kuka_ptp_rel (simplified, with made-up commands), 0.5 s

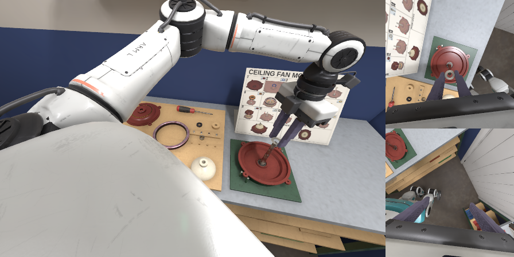R joints 18 132 13 105 -40 107 -159, 272 -379 430, 0 0 -100, 0 -100 0, 128. L joints 106 22 -106 79 107 -84 28, 525 106 174, 0 0 -100, -45 -90 0, 31. Torso joints 357. Base. Head 49 46. Camera 122 61 527, 45 53 -72, 76 -65 0

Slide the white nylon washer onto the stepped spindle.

L: PTP_REL {A1 -5.42, A2 -0.01, A3 -1.56, A4 0.74, A5 -4.26, A6 4.79, A7 1.04}
L: GRIP(25.4)
